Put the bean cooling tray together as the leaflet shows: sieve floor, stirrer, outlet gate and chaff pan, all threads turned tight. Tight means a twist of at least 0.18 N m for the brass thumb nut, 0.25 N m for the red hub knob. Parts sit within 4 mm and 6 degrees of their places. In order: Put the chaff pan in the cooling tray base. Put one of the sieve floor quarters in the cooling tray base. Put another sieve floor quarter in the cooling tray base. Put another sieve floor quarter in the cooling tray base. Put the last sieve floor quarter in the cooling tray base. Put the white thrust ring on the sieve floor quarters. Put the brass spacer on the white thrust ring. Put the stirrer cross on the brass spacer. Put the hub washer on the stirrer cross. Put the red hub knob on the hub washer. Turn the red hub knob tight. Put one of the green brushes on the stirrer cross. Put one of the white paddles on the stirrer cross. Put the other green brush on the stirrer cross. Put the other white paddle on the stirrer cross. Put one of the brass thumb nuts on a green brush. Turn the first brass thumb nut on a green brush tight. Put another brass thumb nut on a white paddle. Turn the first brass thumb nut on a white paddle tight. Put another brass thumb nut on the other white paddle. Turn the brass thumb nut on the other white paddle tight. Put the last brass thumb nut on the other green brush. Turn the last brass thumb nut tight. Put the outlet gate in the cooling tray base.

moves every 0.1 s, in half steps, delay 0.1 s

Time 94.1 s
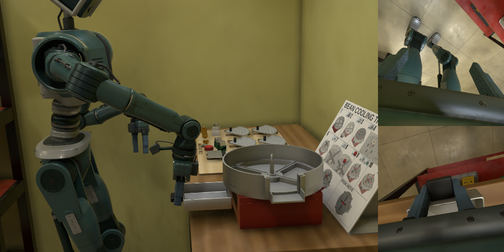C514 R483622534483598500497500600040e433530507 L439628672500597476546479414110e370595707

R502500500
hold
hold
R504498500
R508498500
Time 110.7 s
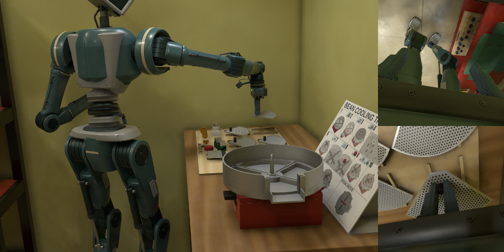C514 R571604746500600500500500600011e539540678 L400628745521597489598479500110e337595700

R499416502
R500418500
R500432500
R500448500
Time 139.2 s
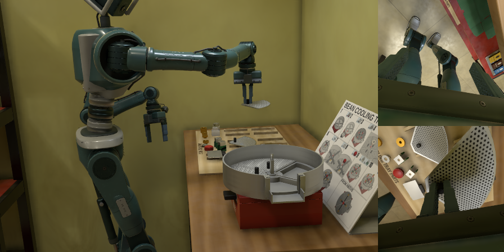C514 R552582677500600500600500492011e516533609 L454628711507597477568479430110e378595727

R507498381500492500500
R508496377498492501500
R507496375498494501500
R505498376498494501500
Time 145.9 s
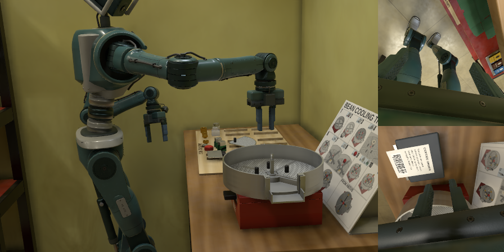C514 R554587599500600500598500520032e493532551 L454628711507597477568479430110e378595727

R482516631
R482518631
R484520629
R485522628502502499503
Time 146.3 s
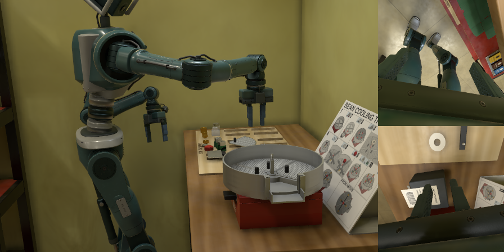C514 R550591623500600499598500520032e503535565 L454628711507597477568479430110e378595727

R484524629
R484526629
R483528627
R485530626500500500503
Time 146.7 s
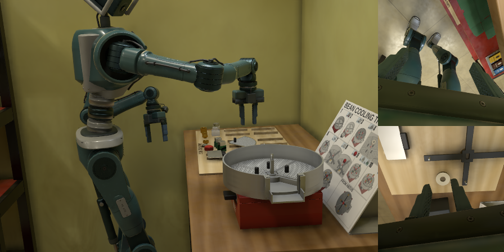C514 R547596650500600500598500519035e511540584 L454628711507597477568479430110e378595726

R485530626
R484528629
R482530625
R483532622
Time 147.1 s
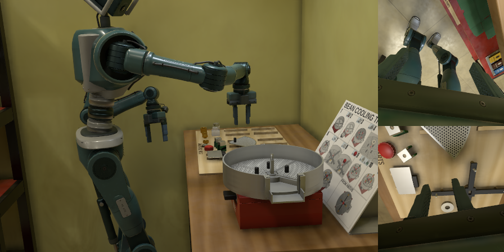C514 R542603680499600499598501519038e514544608 L454628711507597477568479430110e378595727

R486540608
R489548592502500499503
R493552560
R499548530
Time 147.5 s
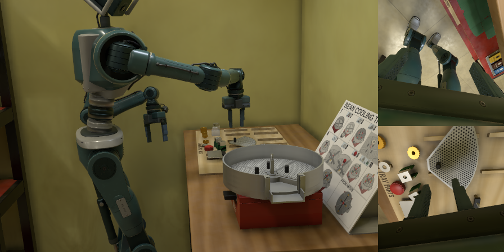C514 R540612696499600500598501518041e509547629 L454628711507597477568479430110e378595727

R501530508
hold
hold
hold
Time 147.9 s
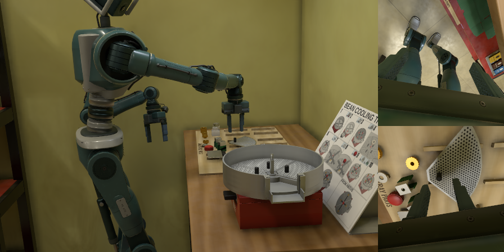C514 R540615697500600500598500519041e508549630 L454628711507597477568479430110e378595727

R500502500
hold
hold
hold
R498514501500500500488
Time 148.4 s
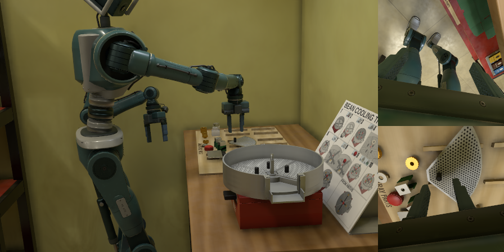C514 R540616697500600500598500519041e508549630 L454628711507597477568479430110e378595727

R494528502500500500484
R494538502
R496540501
R498538501
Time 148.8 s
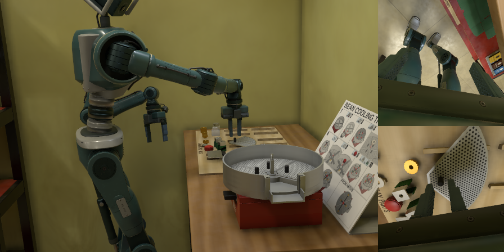C514 R539624698499600500598501519025e506552632 L454628711507597477568479430110e378595726

R498532501
R502516499
R502506499
hold
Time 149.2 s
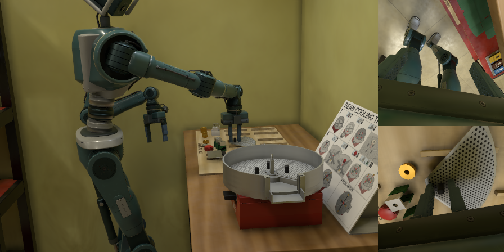C514 R539627698500600500598500518025e505553633 L454628711507597477568479430110e378595727

R498500501500500500475
hold
hold
hold
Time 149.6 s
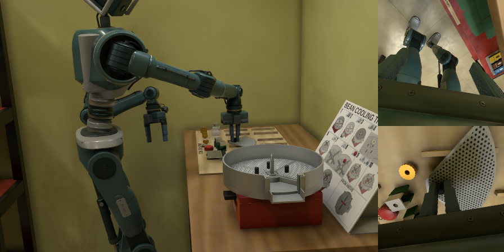C514 R539627698500600500598500519012e505554633 L454628711507597477568479430110e378595727

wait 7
R499502498
hold
hold
R501478497
R501452491500504500500
R504426462499512498500
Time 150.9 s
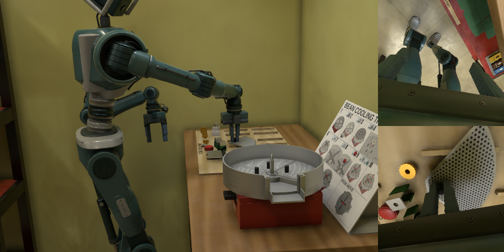C514 R539624697500600500598500518011e507552631 L454628711507597477568479430110e378595727

R505418429500520500500
R508424400500526500500
R509436385500530500500
R508444377500532500500
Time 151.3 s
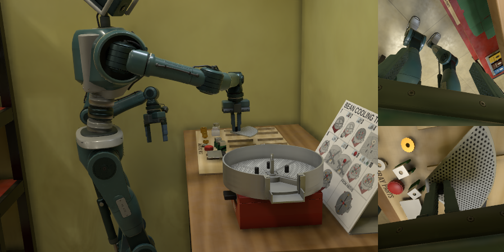C514 R540609681500600500600500503011e513546608 L454628711507597477568479430110e378595726

R507446375499534503500
R508448377499534503500
R508446377500534500500
R508446377500534500500
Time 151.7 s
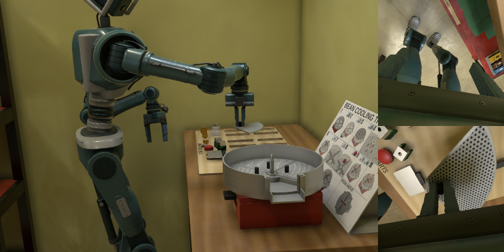C514 R542598655500600500598500479011e511541584 L454628711507597477568479430110e378595726

R510448376500534500500
R509452374498534501500
R508456372498532501500
R508460372498532501500
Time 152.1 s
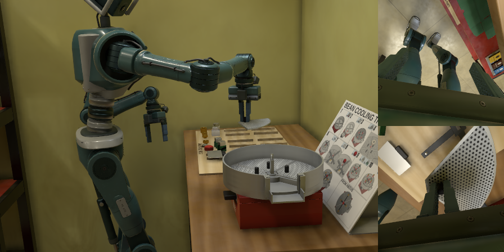C514 R544588629500600500590500456011e502536563 L454628711507597477568479430110e378595726

R508466372500534500500
R509474370500534500500
R509480368500534500500
R508486366498534501500
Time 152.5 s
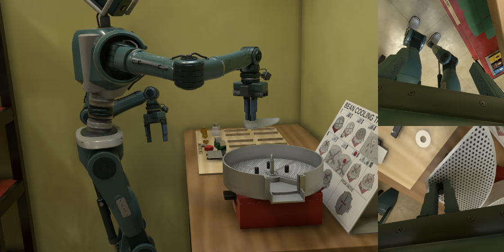C514 R546581598500600500574501433011e490531549 L454628711507597477568479430110e378595727

R509490368497532499500
R509496368497532499500
R509498368500534500500
R509498368500534500500
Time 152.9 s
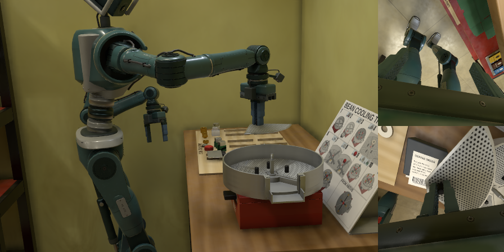C514 R548580574500600500559500419011e479528541 L454628711507597477568479430110e378595727

R508498366498532501500
R507500369497532499500
R508502370497532499500
R507512379497530499500
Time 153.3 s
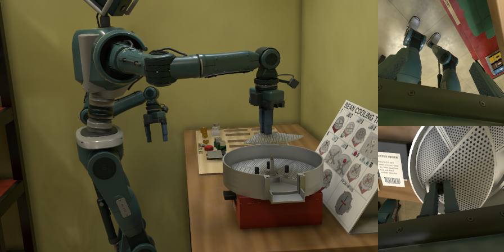C514 R550580546499600500537501407011e475527538 L454628711507597477568479430110e378595727

R507524396498526501500
R505538431498516501500
R503542464497508499500
R502528489
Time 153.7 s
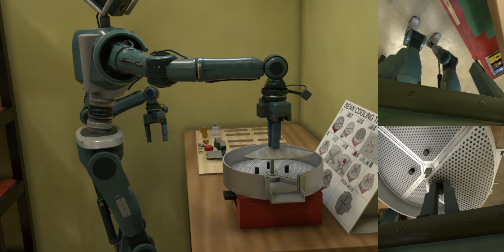C514 R551586527499600500522501402011e477529539 L454628711507597477568479430110e378595726

hold
R501500502500500500500
hold
hold
hold
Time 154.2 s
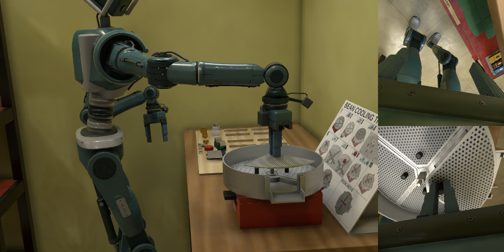C514 R551588526499600500521500402011e477529539 L454628711507597477568479430110e378595727

hold
hold
R501498502
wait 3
R500506500
R500514500
R500520500
R500524500
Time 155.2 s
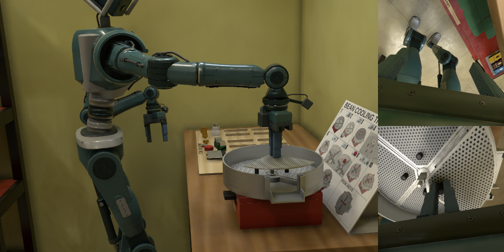C514 R551590527499600500521500402011e477530540 L454628711507597477568479430110e378595727

R499532498
R499538498
R499538498
R501534497
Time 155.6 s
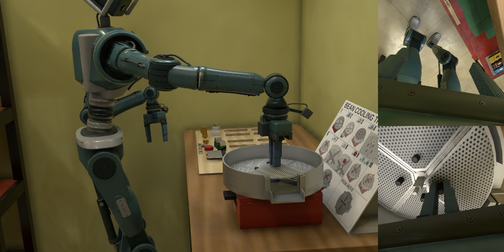C514 R551599526499600500521500402011e478532540 L454628711507597477568479430110e378595727

R500526496e506500504
R499520498
R499514498
R500512500
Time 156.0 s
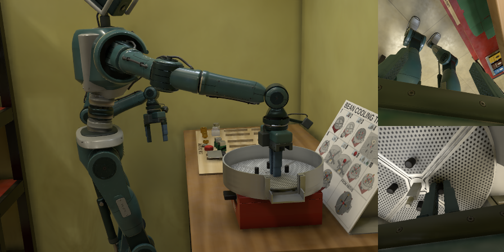C514 R551604526499600500521500402011e479532541 L454628711507597477568479430110e378595726

R500506500
hold
hold
R500502500500500500512
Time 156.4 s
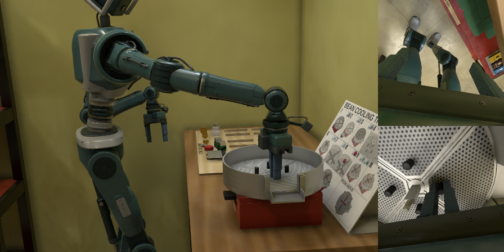C514 R551604526500600500521500402011e479532541 L454628711507597477568479430110e378595726

hold
hold
hold
hold
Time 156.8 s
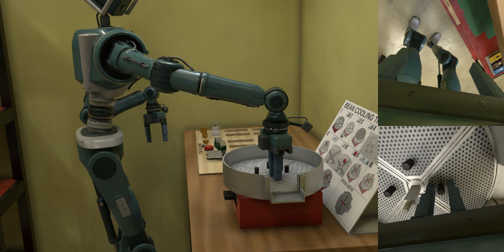C514 R551605526500600500521500402023e480532541 L454628711507597477568479430110e378595727

hold
R500476500
R500450500
R501424502
R501414513500498500506
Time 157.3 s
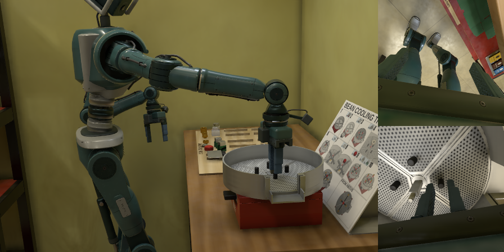C514 R551593526500600500521500402023e478530540 L454628711507597477568479430110e378595726

R501422553500492500500
R498442595501488502508
R498470623500488500500
R500492631500488500503
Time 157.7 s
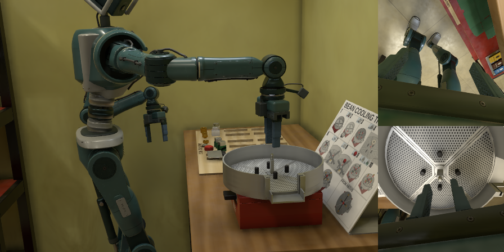C514 R551582546500600499529499404037e476527538 L454628711507597477568479430110e378595726

R499506636501488502500
R497512636501488502504
R498518634500490500500
R498524632502490499504e544514530
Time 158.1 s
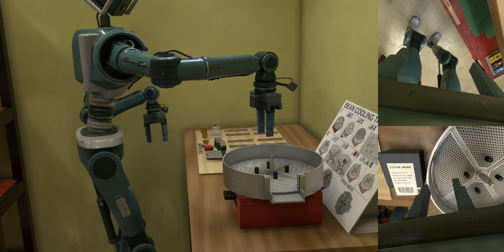C514 R550585574500600499537499407045e481530542 L454628711507597477568479430110e378595726

R498534632503488501500e549516537
R499538629502488499504
R500546627500488500500
R499552625500488500504
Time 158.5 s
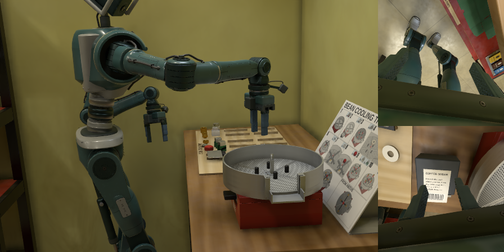C514 R550594601500600499545499411053e492534551 L454627711507597477568479430110e378595727

R498556621500490500500
R497558615502490499504
R498562600502490499500
R500566582500492500500
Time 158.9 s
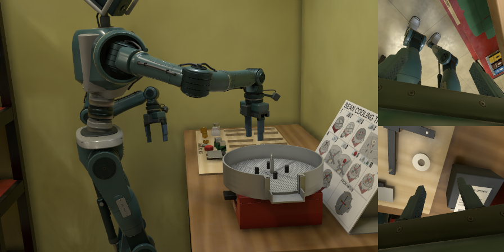C514 R549605622500600500550500414057e501542565 L454628711507597477568479430110e378595726

R499562552
R498554529502498499500
R501532508502498499500
R501512502
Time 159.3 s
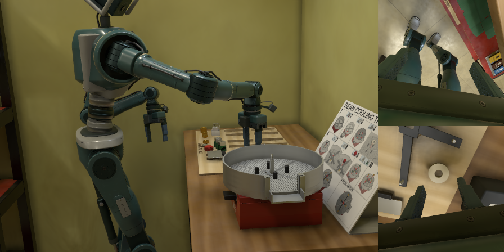C514 R549616630499600500552500415057e504547571 L454627711507597477568479430110e378595727

hold
hold
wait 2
R499498498
hold
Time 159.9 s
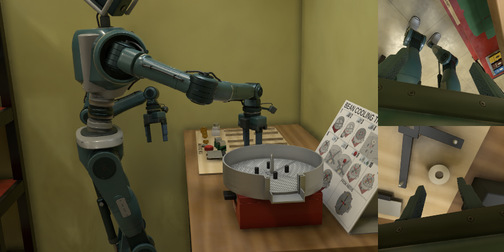C514 R549616630500600500553500415057e503547571 L454628711507597477568479430110e378595726

hold
hold
R500522504
R498542507
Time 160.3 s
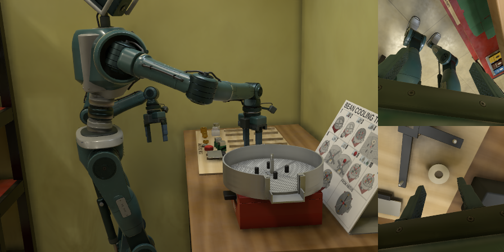C514 R549618630500600500553500415057e503548572 L454628711507597477568479430110e378595726

R498552505
R499552503
R498548501
R498542501
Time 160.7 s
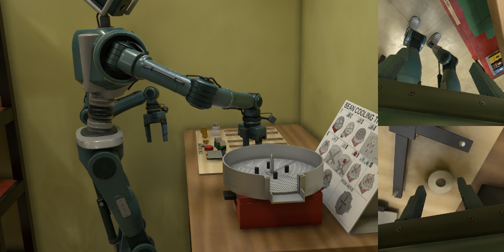C514 R549628631499600500552500415057e503552574 L454628711507597477568479430110e378595726

R500524500
hold
hold
R500498500499500498479
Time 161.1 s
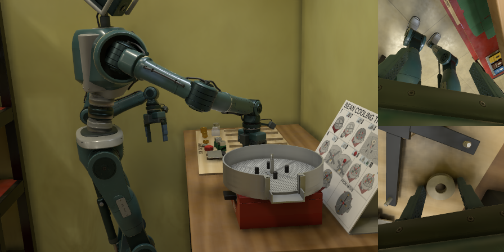C514 R549631631500600500553500415057e503554575 L454628711507597477568479430110e378595727

hold
R500500500500500500500
hold
hold
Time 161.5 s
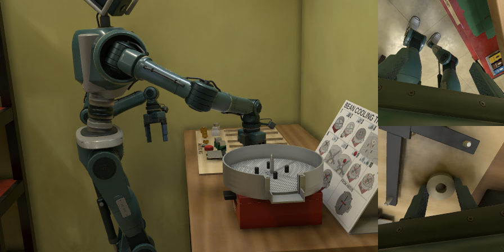C514 R549631631500600500553500415046e503554575 L454628711507597477568479430110e378595727

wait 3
R500502500
hold
hold
R500478500
R500452494500498500500
R502420471500496500500
R502404445500492500500
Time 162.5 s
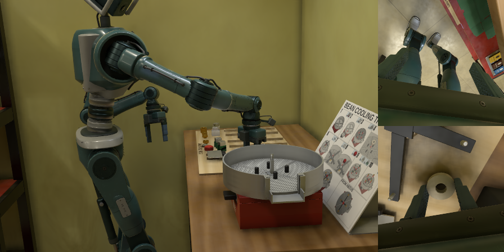C514 R549622628500600500554500416046e502550571 L454628711507597477568479430110e378595727

R502400422501490502500
R501406409501492502500
R502410400501492502500
R501414397498492501500
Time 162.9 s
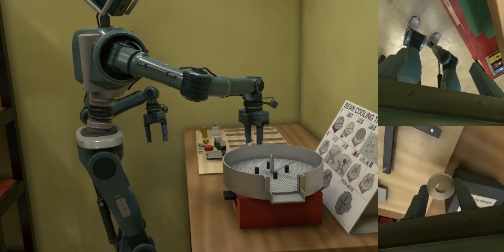C514 R549601610500600500559500419046e496539557 L454628711507597477568479430110e378595726

R501420392498490501500
R502428390501490502500
R502438383501492502500
R502448379498492501500
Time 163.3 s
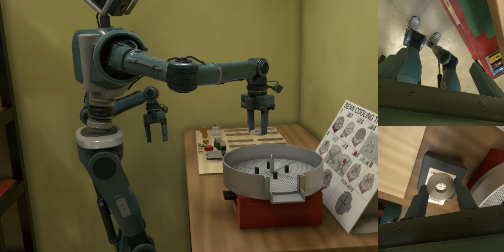C514 R550586587500600500564500424046e486531546 L454628711507597477568479430110e378595726

R502458373498490501500
R501470371500490500500
R501484371500492500500
R501496371498492501500
